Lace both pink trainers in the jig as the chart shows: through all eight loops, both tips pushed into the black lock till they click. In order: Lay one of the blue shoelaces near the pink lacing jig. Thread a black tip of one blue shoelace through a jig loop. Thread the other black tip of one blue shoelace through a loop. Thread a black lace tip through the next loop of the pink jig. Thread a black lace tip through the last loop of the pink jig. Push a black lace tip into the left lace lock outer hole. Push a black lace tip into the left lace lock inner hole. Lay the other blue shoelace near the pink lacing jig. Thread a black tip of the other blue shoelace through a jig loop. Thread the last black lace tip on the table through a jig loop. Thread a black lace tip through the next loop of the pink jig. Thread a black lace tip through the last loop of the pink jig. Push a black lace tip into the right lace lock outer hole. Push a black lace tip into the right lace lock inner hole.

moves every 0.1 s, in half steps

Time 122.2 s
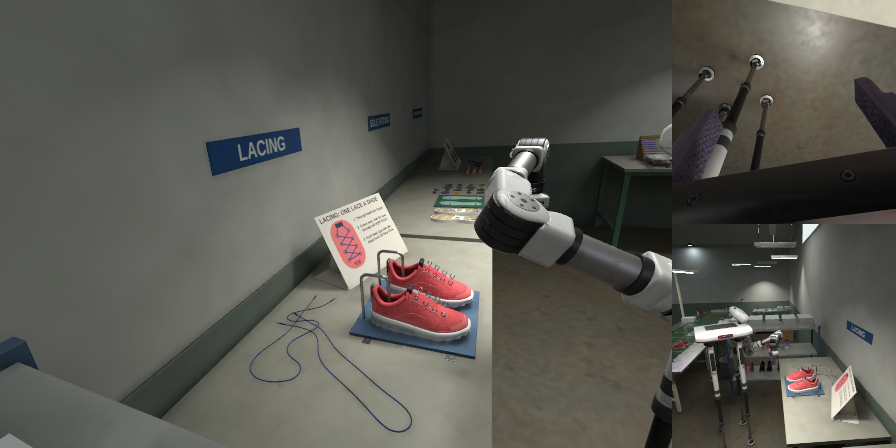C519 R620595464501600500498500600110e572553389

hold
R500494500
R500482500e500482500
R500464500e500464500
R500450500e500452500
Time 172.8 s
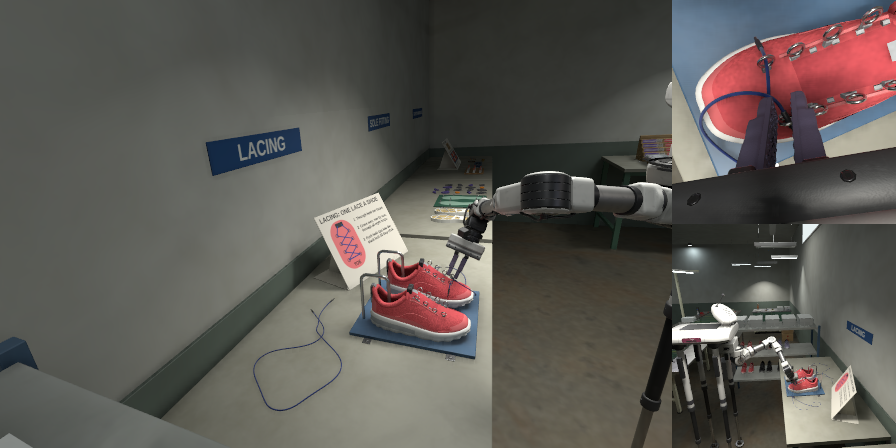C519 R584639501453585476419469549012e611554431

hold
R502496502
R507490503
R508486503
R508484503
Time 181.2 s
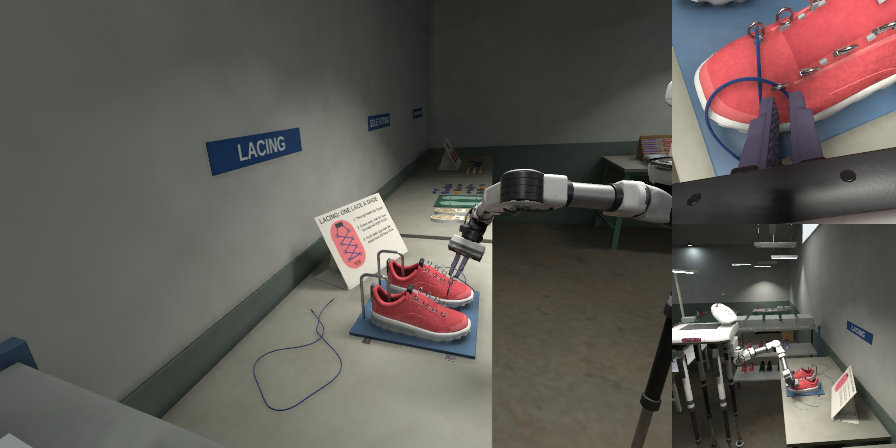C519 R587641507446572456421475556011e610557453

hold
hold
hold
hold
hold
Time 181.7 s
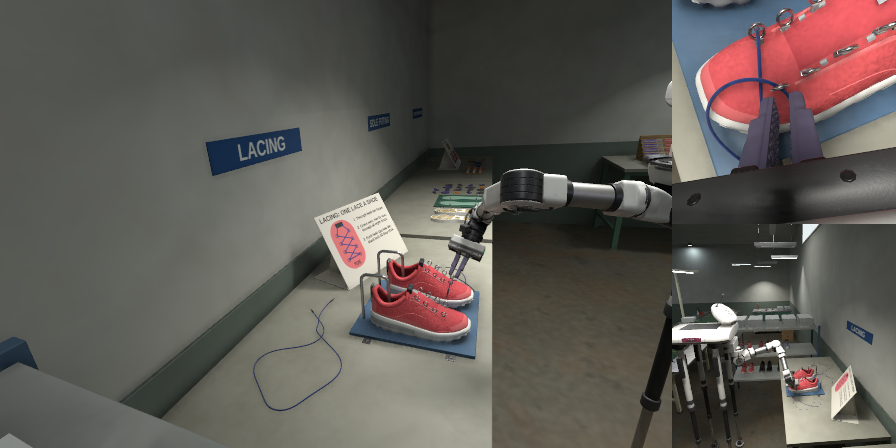C519 R587641507446572456421475556011e610557453

hold
hold
hold
hold
hold
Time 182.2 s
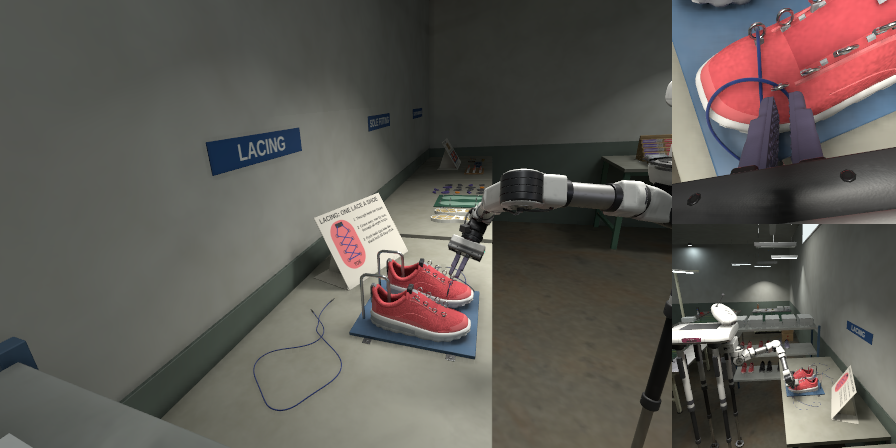C519 R587641507446572456421475556011e610557453

hold
hold
hold
hold
hold
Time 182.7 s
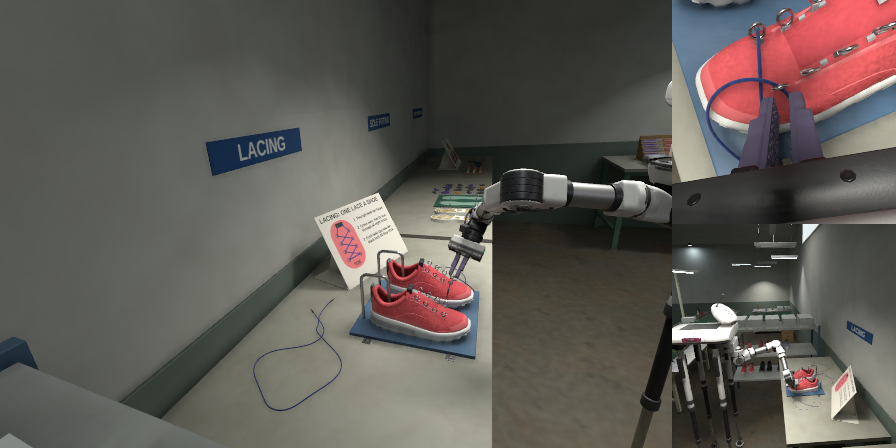C519 R587641507446572456421475556011e610557453

hold
hold
hold
hold
hold
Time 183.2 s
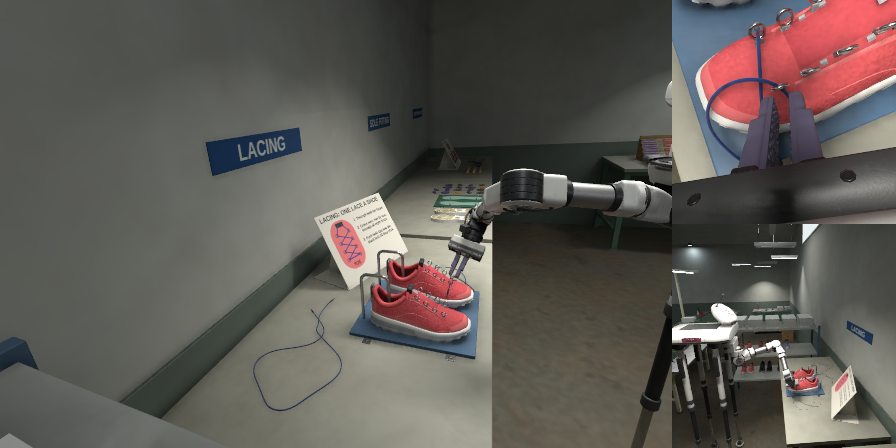C519 R587641507446572456421475556011e610557453

hold
hold
hold
hold
hold
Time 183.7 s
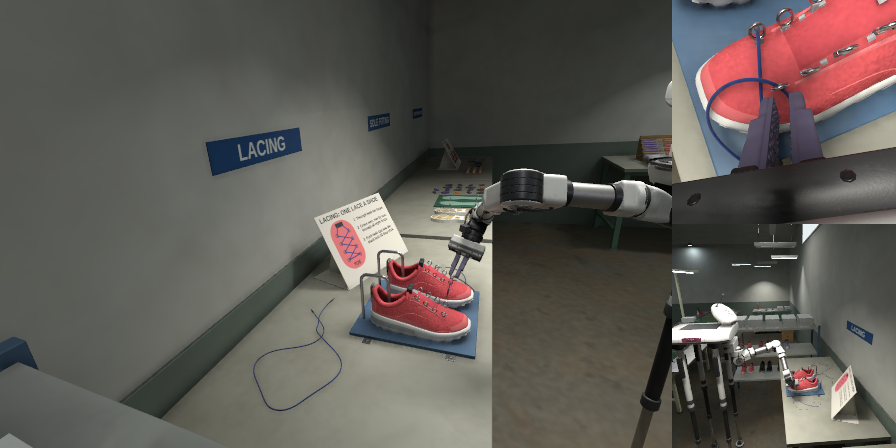C519 R587641507446572456421475556011e610557453

hold
R497504507486496504500
R494510511473492508500
R494514513471492508500
R491512505479494505500
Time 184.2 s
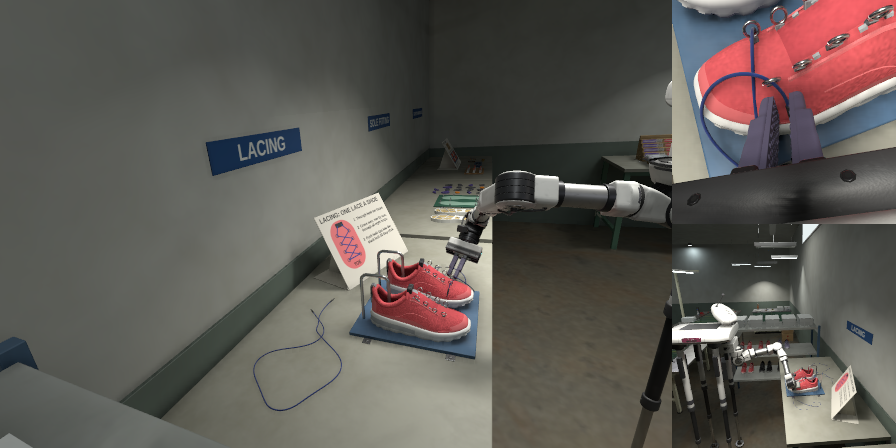C519 R586643509446562444419480556011e610561464

R491510495
R491508491
R495506493
hold
hold
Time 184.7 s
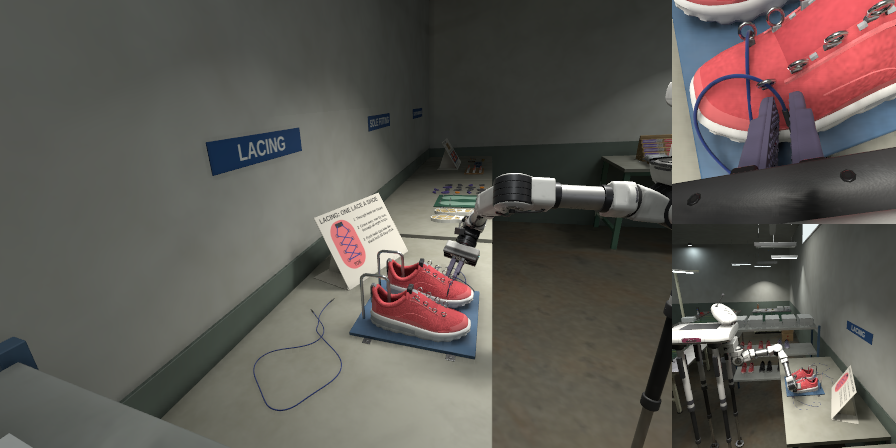C519 R585645508446559440419482556011e611562466

R498502500500500500489
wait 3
R500502498
hold
hold
R500502498500500500500
hold
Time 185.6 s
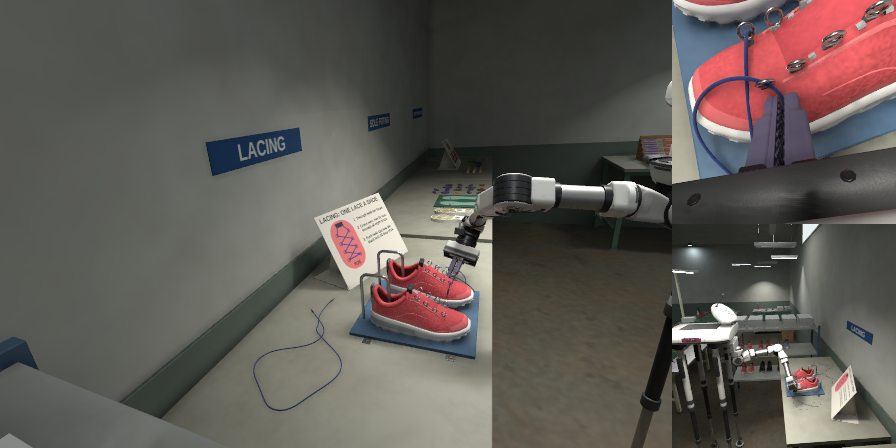C519 R585645508446559440419482556004e611562466

hold
R502496502
R505490505504496499500e505478509
R507478509514486496500e507462503
R511468508525472492500e501466480
R511460508541456488500e492480447
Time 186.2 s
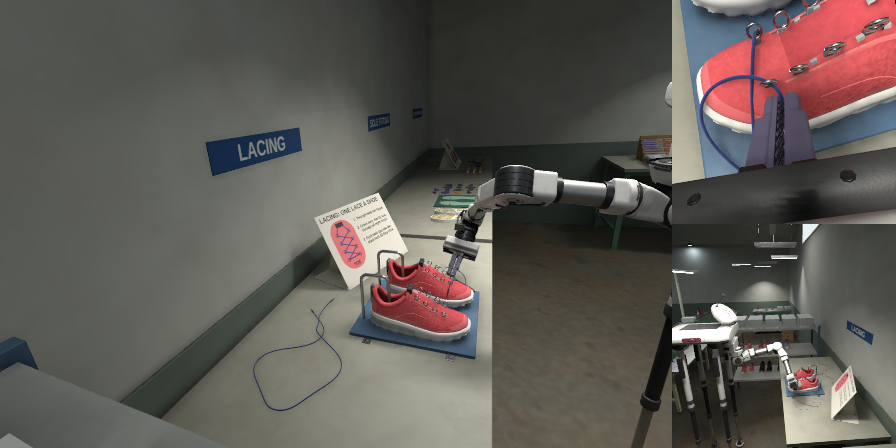C519 R586641509453566441413479546004e611557465

R511456506552442484500
R511454504558434483500
R510456502557432486500
R503460495547426491500
R497464490538420494500
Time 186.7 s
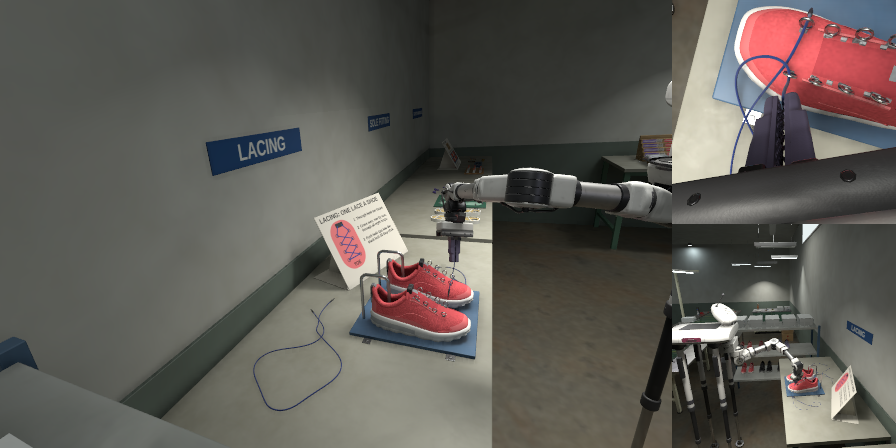C519 R589629510491593464403483480004e610555444

R492470487528418498500
R492474485524420498500
R491474483524418498500
R489476483524414498500
R490490485521412495500
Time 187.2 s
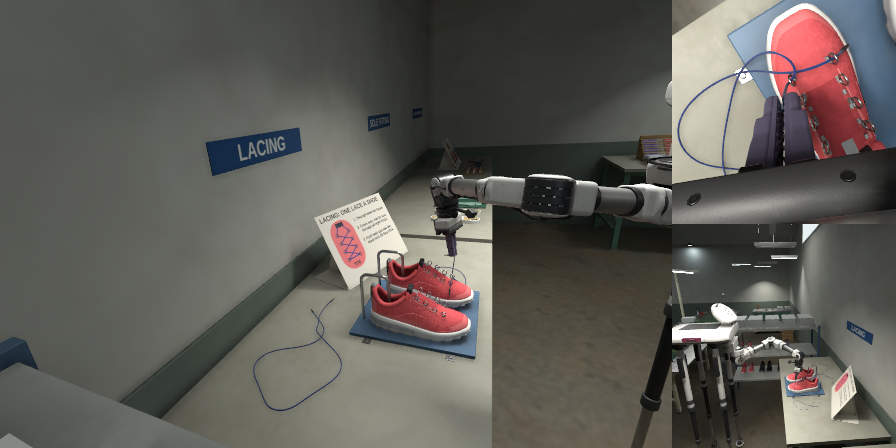C519 R586622506511599490445498417004e612555428

R488502488519412493500
R488512490517416493500
R489516494517418493500
R487518494517416493500
R487518492519414491500
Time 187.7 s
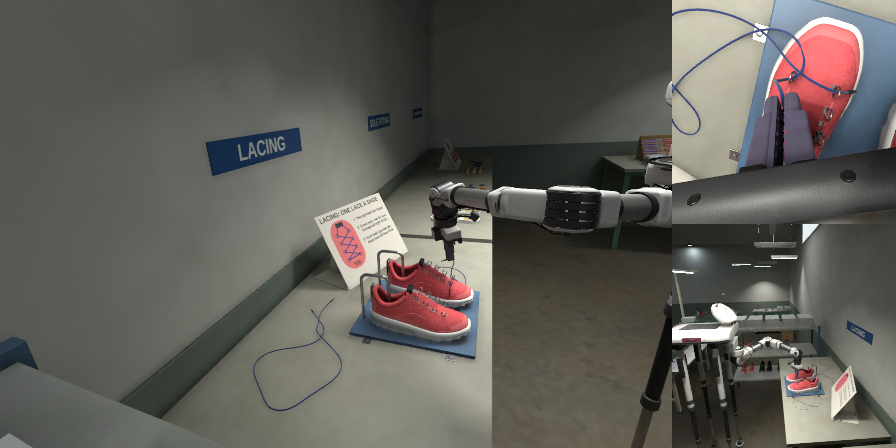C519 R583624504515597517519514403004e615559413

R489518494525416490500
R489518496529416492500
R489518496529418494500
R491520495529424494500
R493520497523442495500e529522451
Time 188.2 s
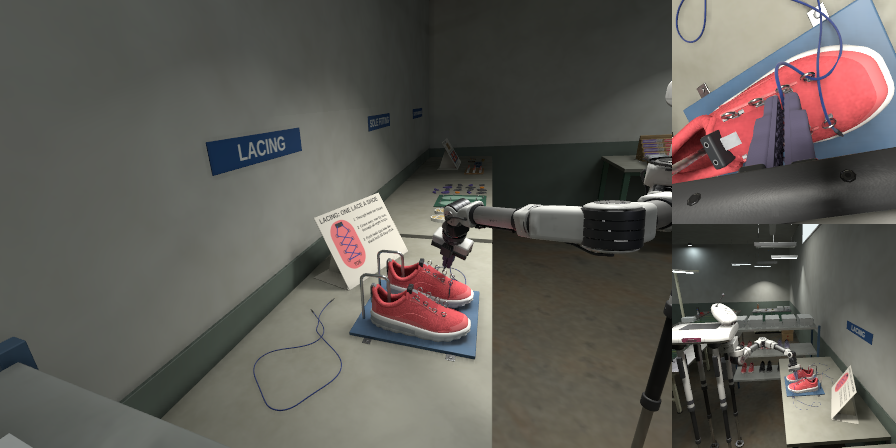C519 R580629502498589546580530447004e624563396

R495522495516462496500e520520469
R495518495508480499500e508508489
R495512497e503502495
R498506498
hold
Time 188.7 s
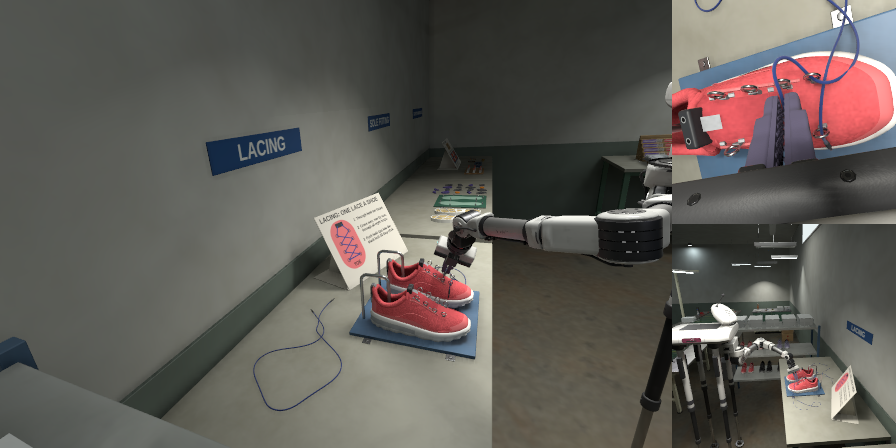C519 R579633501490585552588531465004e626566392

hold
hold
R497502494500500498500
R495506491
R490510487
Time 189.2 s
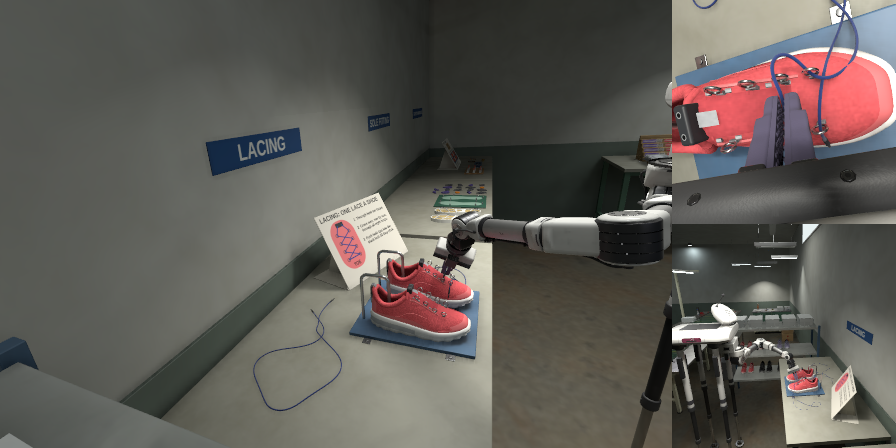C519 R578634500491585552589531465004e627566392

R490512485
R490512485
R492510489
R495506493
hold
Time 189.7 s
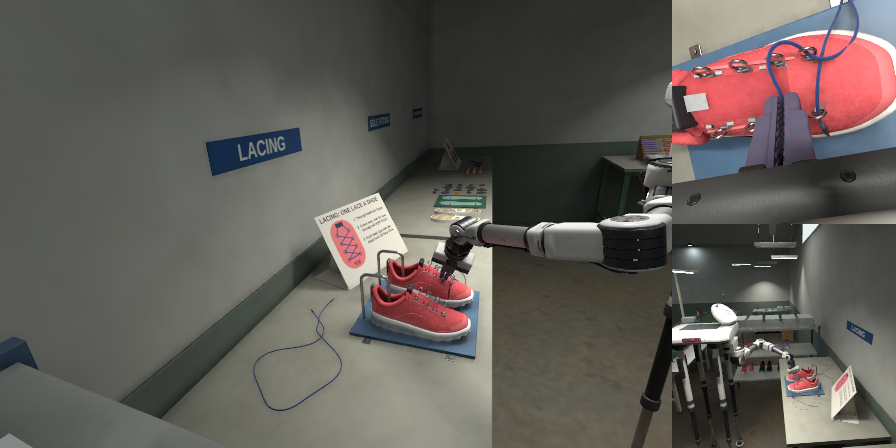C519 R576636497491585552589531465004e627568391

hold
R500500500500500500510
R500500500500500500508
hold
hold
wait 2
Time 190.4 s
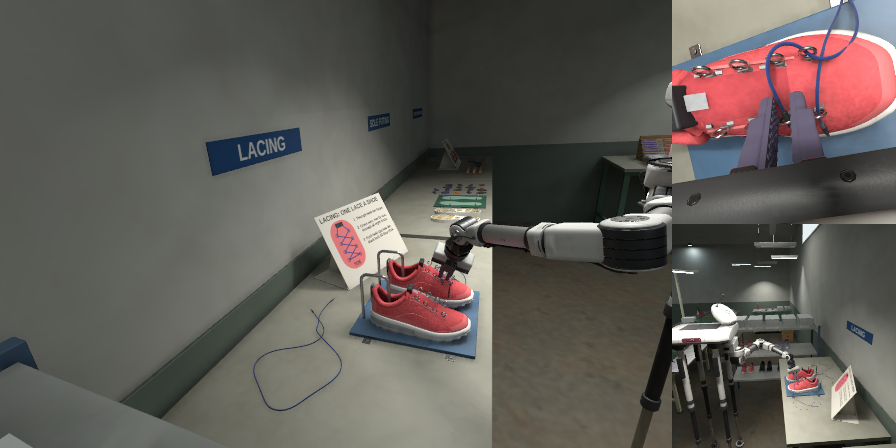C519 R576636497491585552589531465012e627568391

R500498500
R501492496
R503486492
R503484492
R501486492
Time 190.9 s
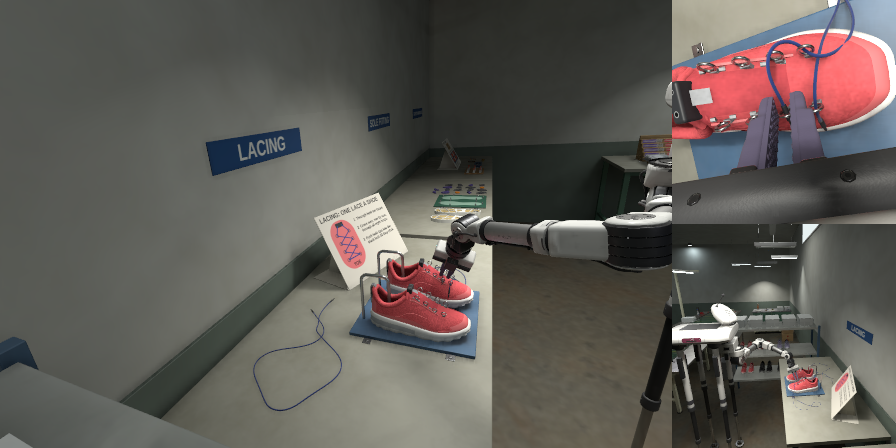C519 R577633496491585552589531465012e628567389

hold
hold
hold
R494506487496490501500
R488512475492480503500
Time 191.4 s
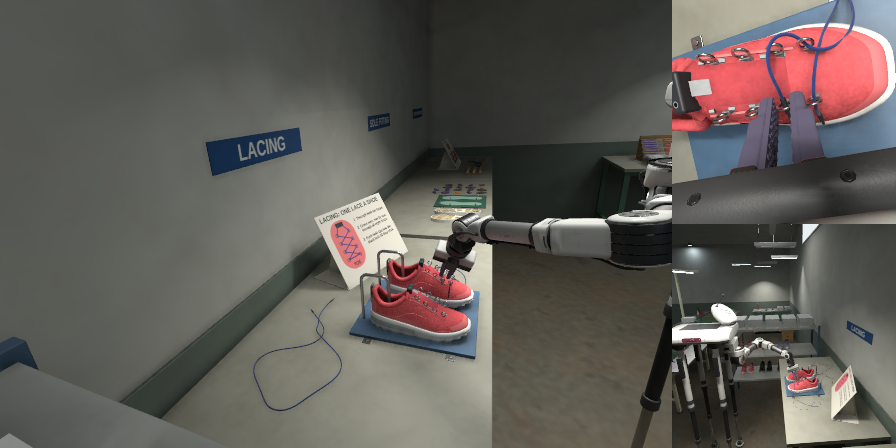C519 R576634494488586550590530469012e629566389

R486518476492478503500
R488524486494482503500
R490526498
R495520507498496500500
R497512507
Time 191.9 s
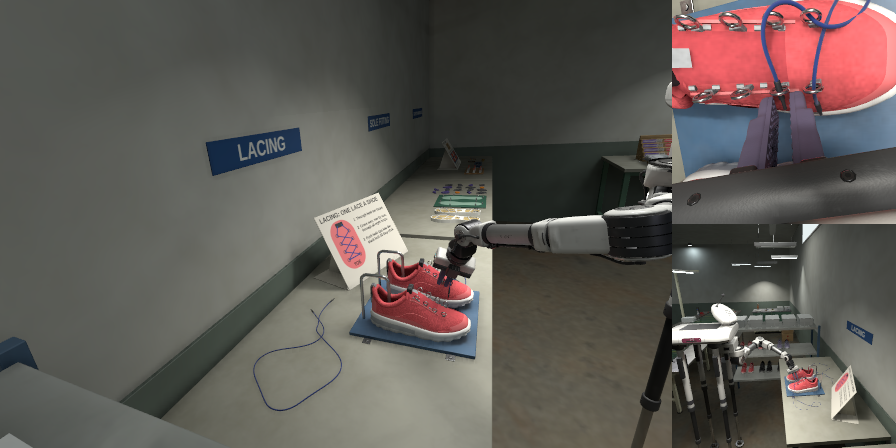C519 R574639492482587545592531477012e628563390

hold
R500500500
R500498500500500500488
R500500500
R500500500
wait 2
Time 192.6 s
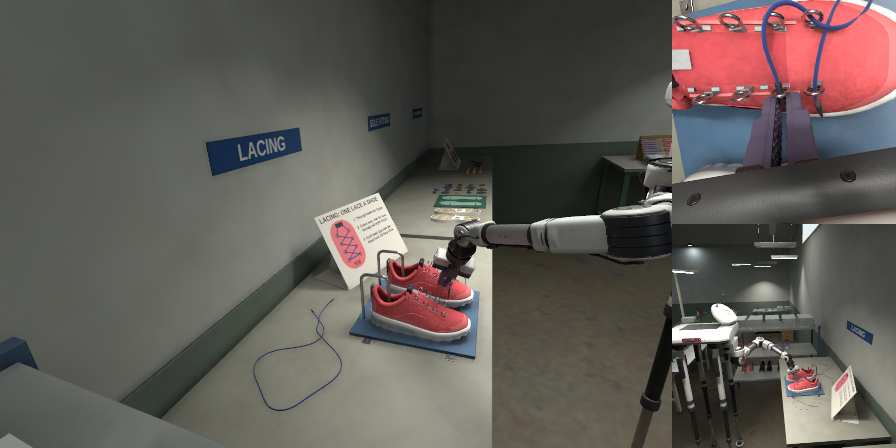C519 R574639492482587545592531477004e628563390

hold
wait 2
R497506494502500500500
R494510487506502499500
R491518483515502494500
R492524485523502489500
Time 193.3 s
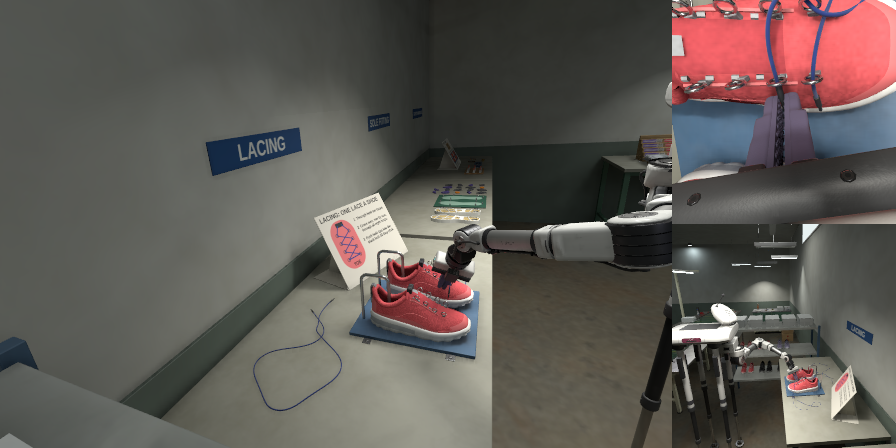C519 R573641490484585550593530478004e630568388

R492526487527502488500
R494520489525504490510
R497512492517502493507
hold
hold
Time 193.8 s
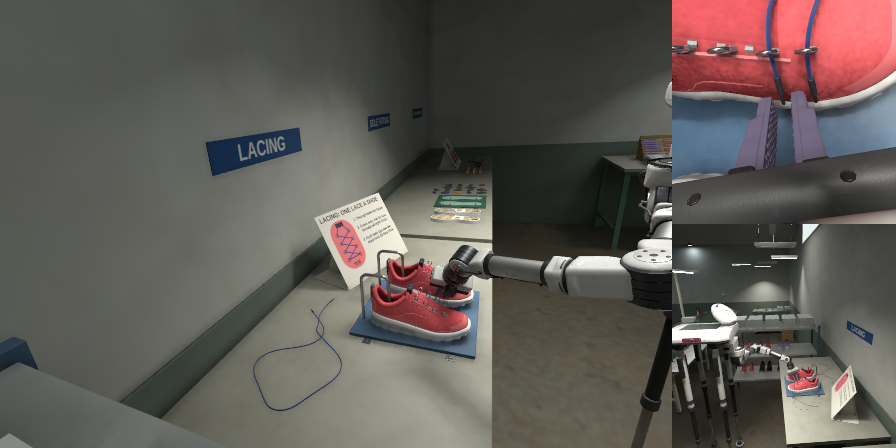C519 R571645488491577564595527481014e635583383

R500498500
R505488493
R514476488504500497500
R532468495510500497500
R545472505515500494500
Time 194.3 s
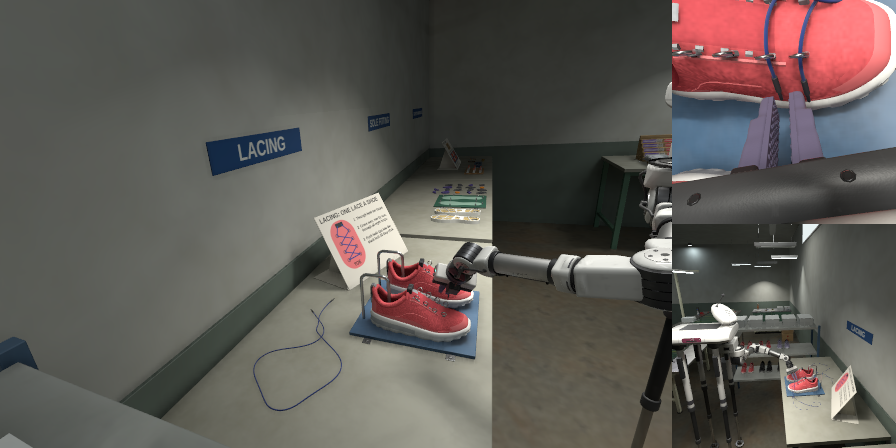C519 R574641486492575566595526482011e638582380

R536486513513500494500
R520500515
R508504511
hold
hold
hold
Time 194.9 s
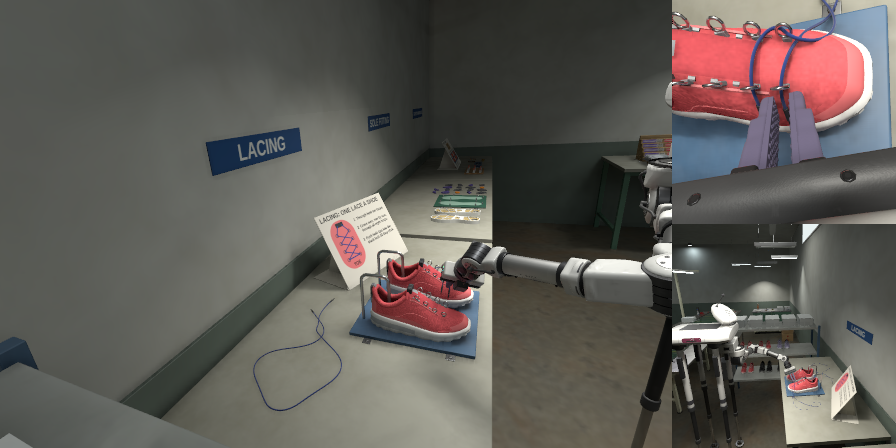C519 R580640489493571570596525484011e640584378

R496510503503504493500
R495518505502508490500
R495518507503506492500
R499512508
R501506506
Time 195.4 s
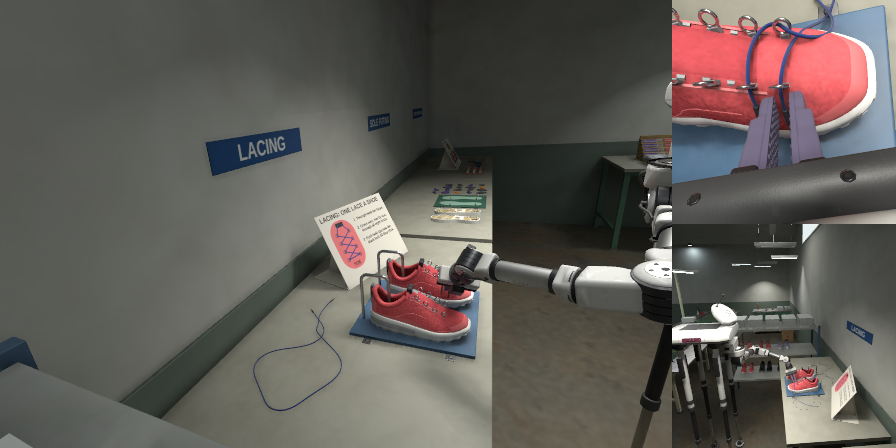C519 R579643490500570572596520481011e638588381

hold
hold
R500502500500500500489
hold
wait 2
R498502502
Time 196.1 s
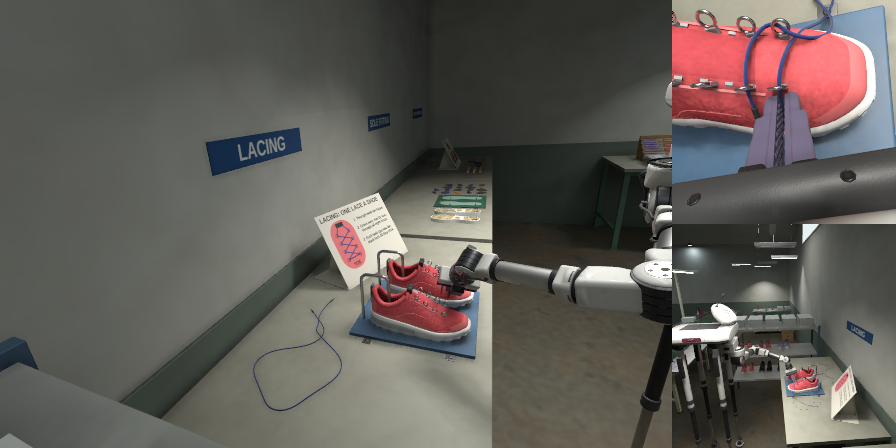C519 R579643490500570572596520481004e638588381

hold
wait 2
R498496498
R499490494498504502500
R500478488489516506500
R498468484479532511500
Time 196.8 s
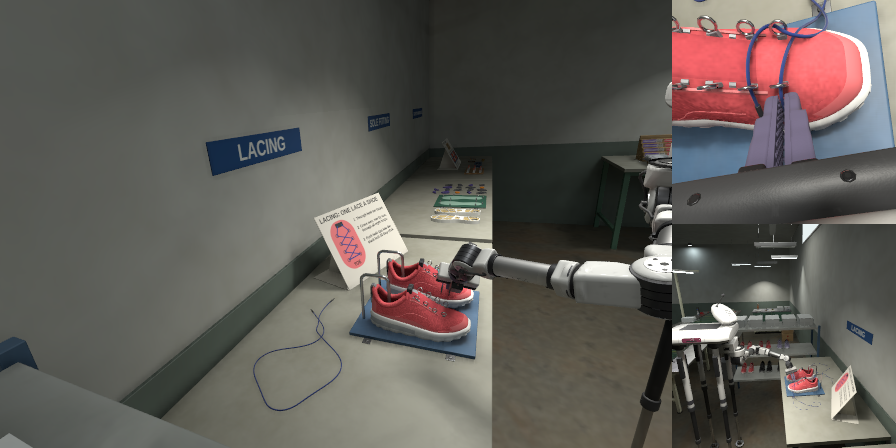C519 R579640489503573568594521472004e637586381

R496458484468550515500
R496452484460566520500e443426555
R496452488459572522500e443428565
R497456494463572522500
R500464502470574519500
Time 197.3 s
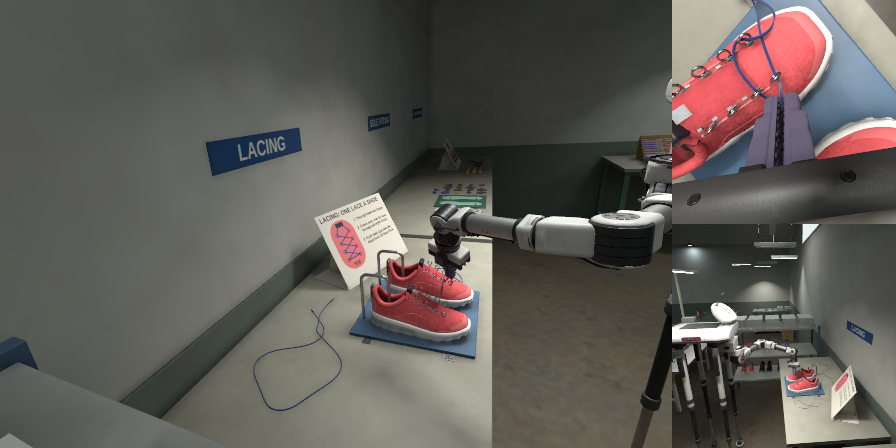C519 R578628486518593533556518419004e625568394

R503472510476578518500
R505470518480582517500
R507470519480586517500
R507474519480588515500
R505482519482586515500
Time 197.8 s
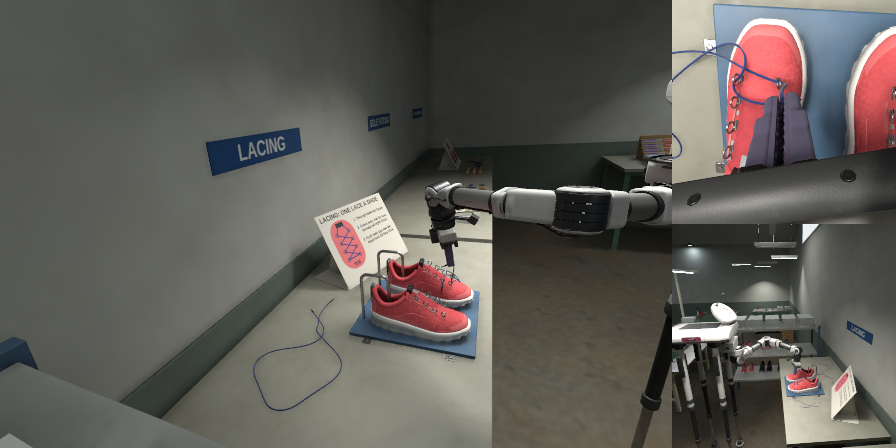C519 R580621490517599501482504402004e616558410

R501494518484584513500
R498504514483582509500
R498512514485580506500
R498516512485578506500
R496518513483582509500e494500529
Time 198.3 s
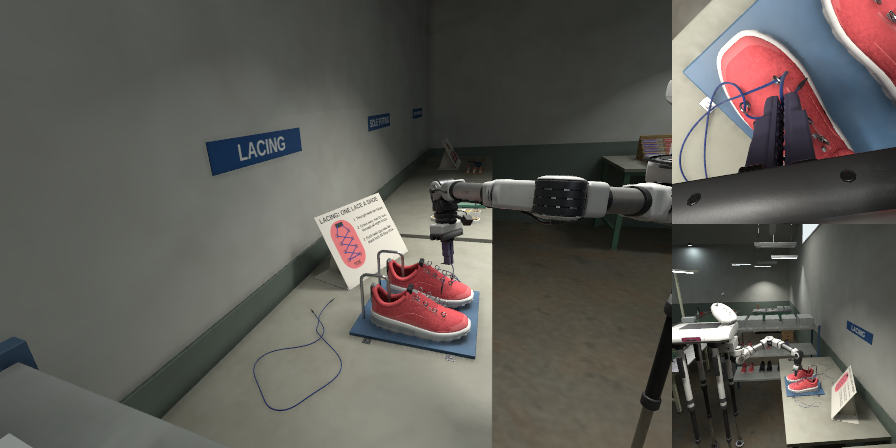C519 R579624494501598479421488440004e613554422

R496518513483586511500
R498520512482586513500
R498520510484584516500
R498522510487580518500
R497520508488572516500
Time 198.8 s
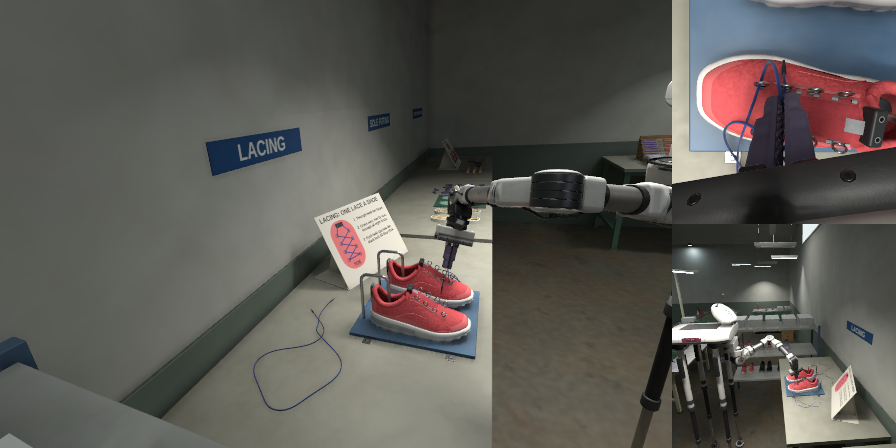C519 R578629497469592476405471513004e613552425

R499520508490552512500
R501522508493532507500
R501518508499516504500
R501512506
R500506502
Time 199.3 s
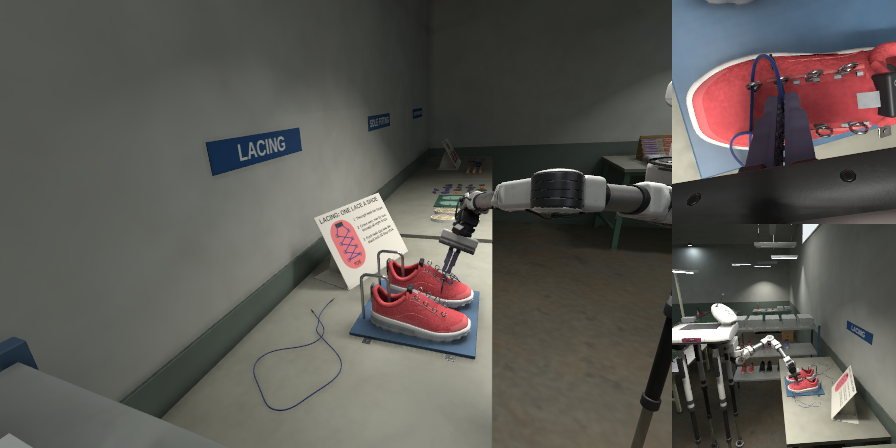C519 R579633499459589480412467534004e613552425

hold
hold
hold
R501504506
R501506510
R500510514
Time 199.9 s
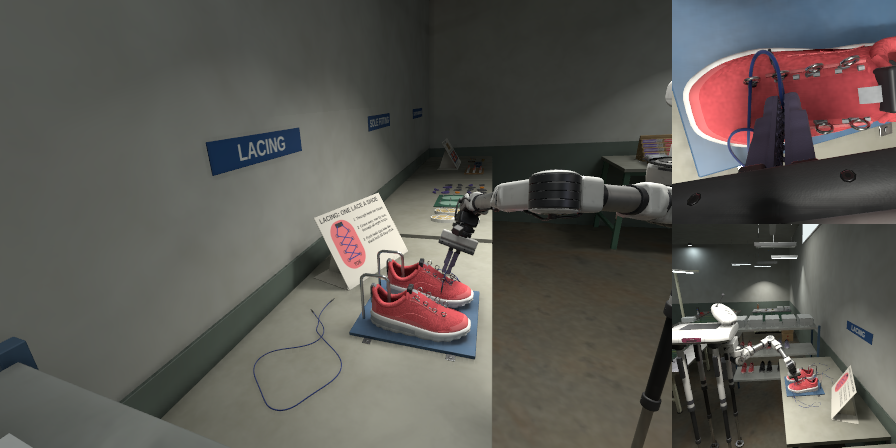C519 R579634500460589480412467534004e613553426

R500510516
R502510516502500498500
R502508514
R501504508
R501502504
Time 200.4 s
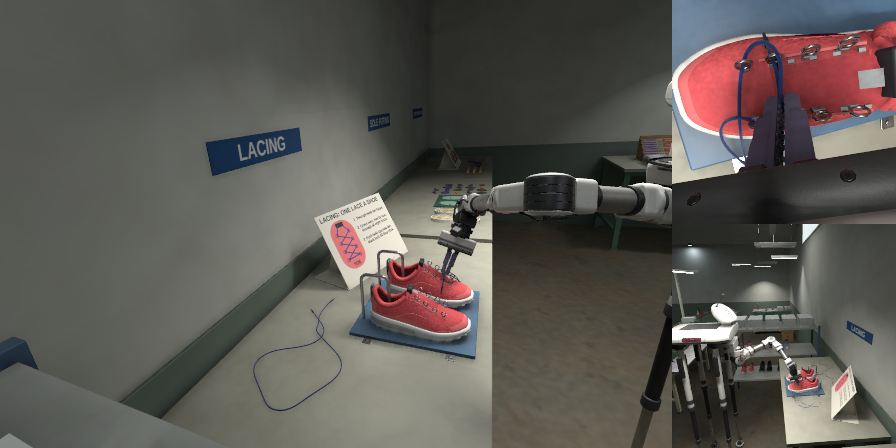C519 R579636503460590481411468534004e611555429

hold
hold
R500500500500500500510
R500500500500500500508
hold
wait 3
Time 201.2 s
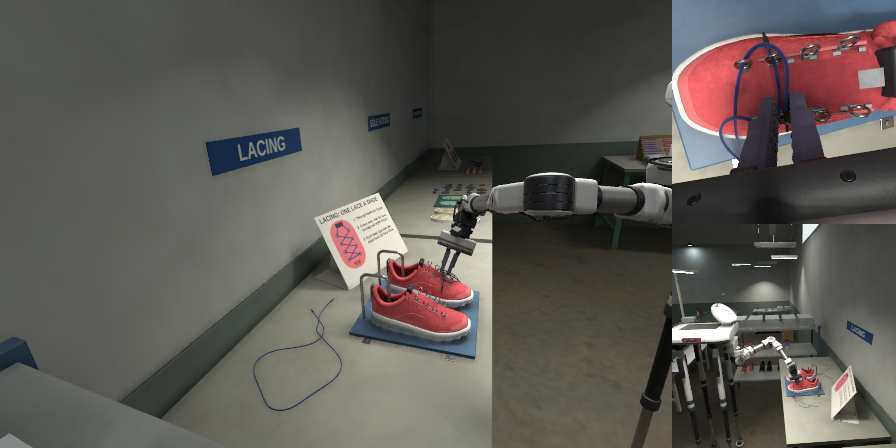C519 R579636503460590481411468533012e611555429

hold
R504494501
R507486503
R507482503
R507484503
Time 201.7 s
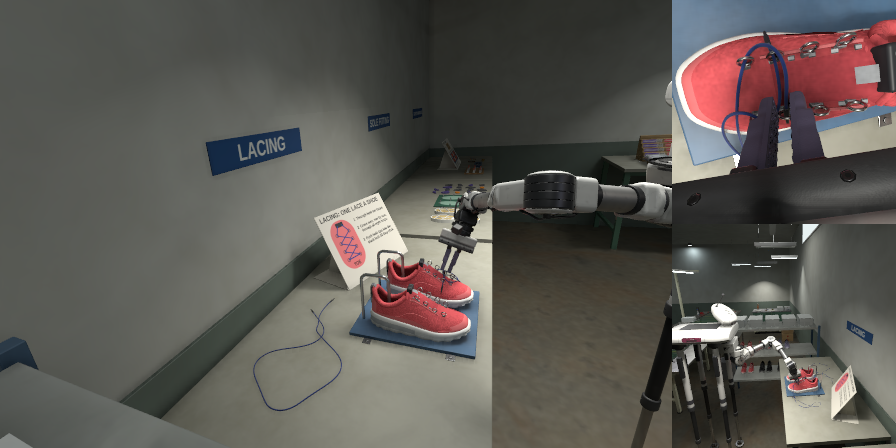C519 R580634504460590481411468534012e612553429

R504492501
hold
hold
R503504510490508501503
R509510519482518503500
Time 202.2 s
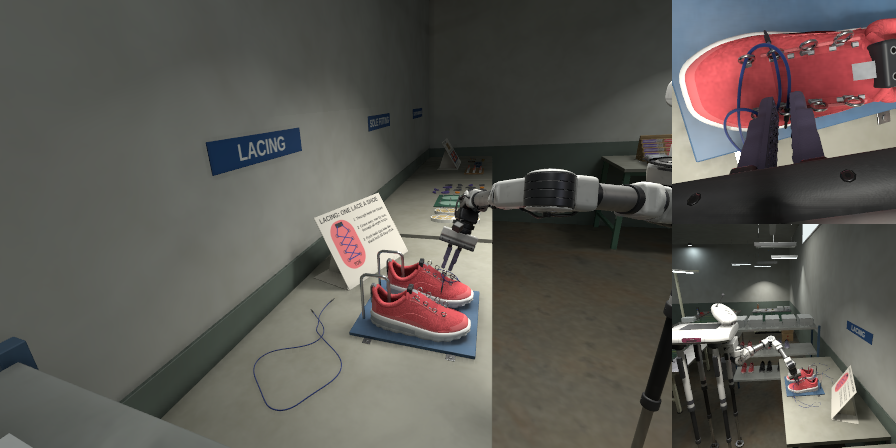C519 R581633504460589480412469536012e612553430

R512516527477524505500
R510518527477526505500
R503520518482520503500
R495520505490510501500
R491518495
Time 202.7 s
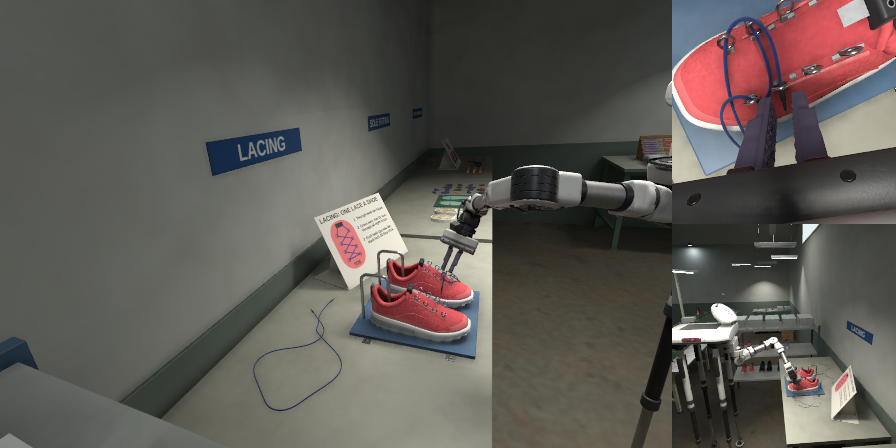C519 R582638509453584473421474556015e610553442

R493514495
R495508497
hold
hold
R500502498500500500486
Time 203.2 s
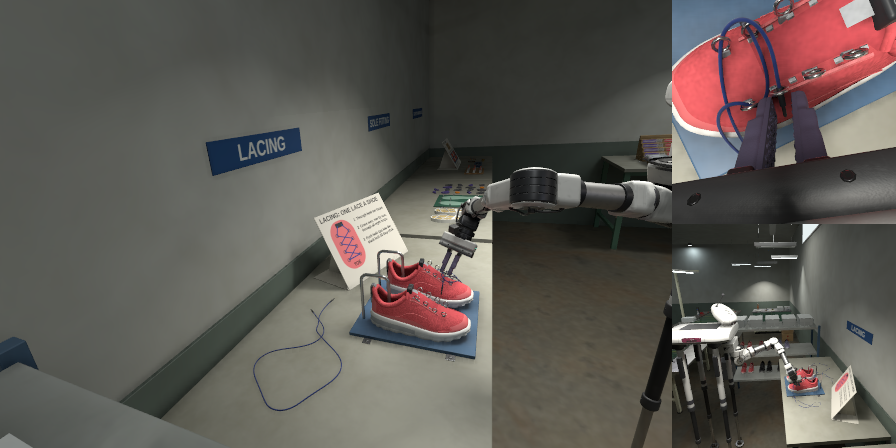C519 R581640509453584473422474556014e610554442

hold
hold
hold
hold
hold
hold
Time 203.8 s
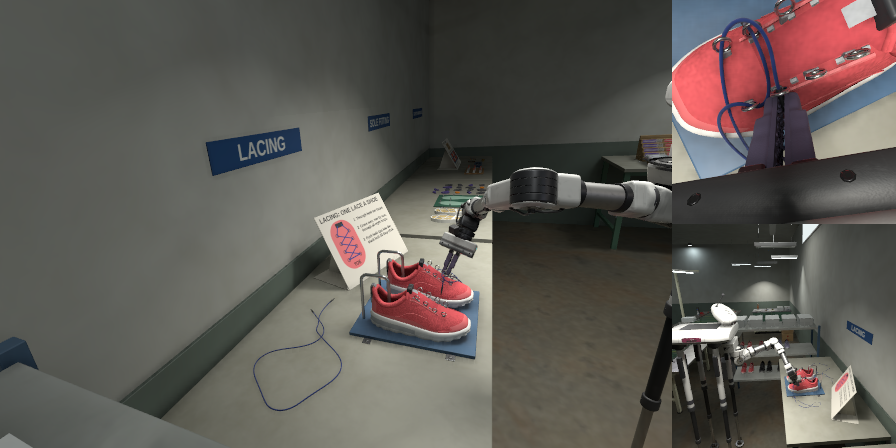C519 R581640509452584473422474556004e610554441

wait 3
R498500500
hold
R498500500
hold
hold
R503510510494498503500
R507520517489494506500
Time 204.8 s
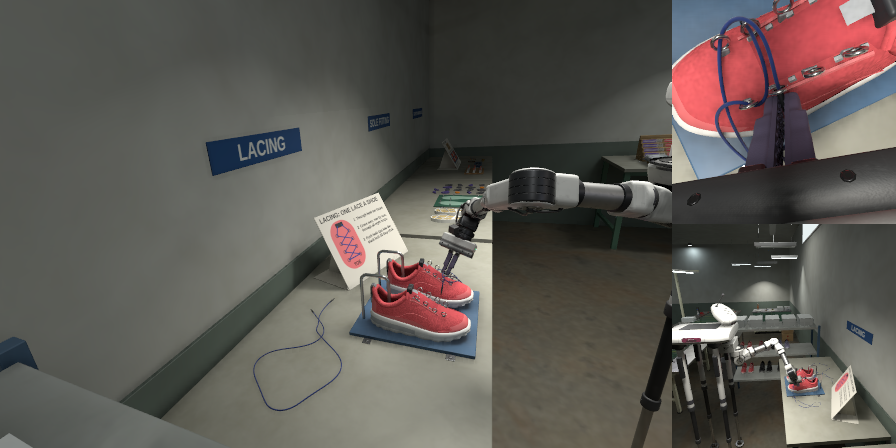C519 R581641510452582470421474556004e610555443

R507528523485492510500
R505524521484490513510
R504514514489494508507
hold
hold
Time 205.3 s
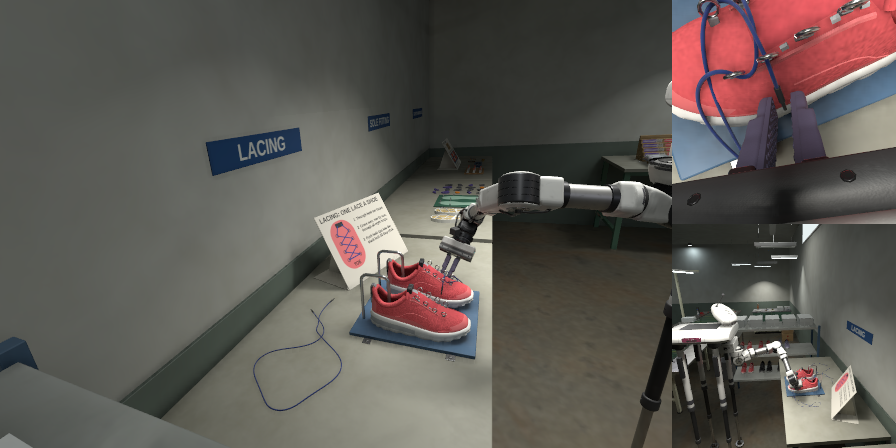C519 R582645513449576460420474554014e609559456

hold
R499494496498500502500
R499484490496500503500
R498478486494500503500
R498476486492500503500
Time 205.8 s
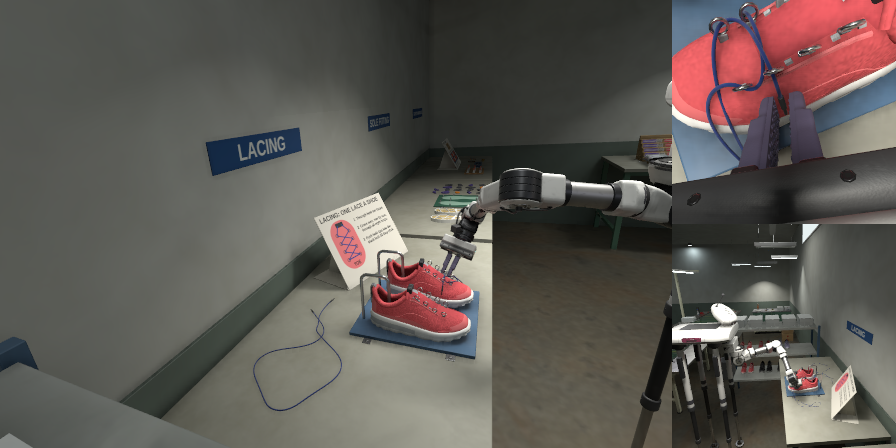C519 R582642511447574458420474555011e610557455

R500478486492500503500
R500480488494500501500
R499488492
hold
hold
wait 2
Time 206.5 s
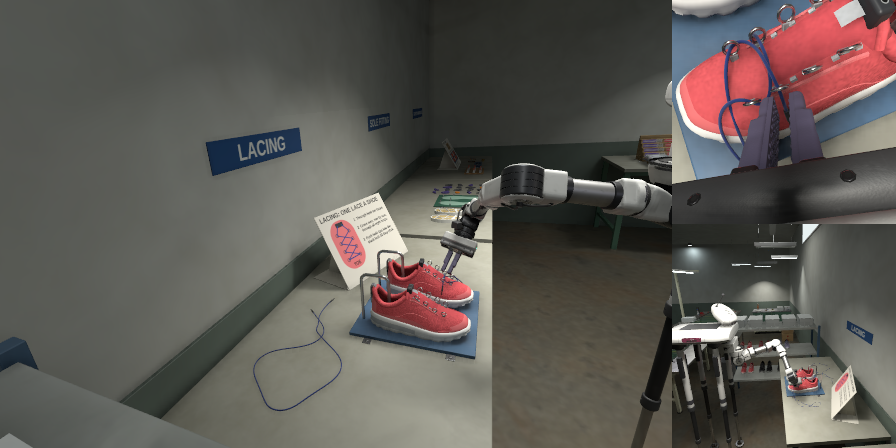C519 R582639509447572456421476556011e610554454

R500504502489496506500
R498510502479492511500
R498514502476490514500
R496512499479490511500
R495510497489494508500
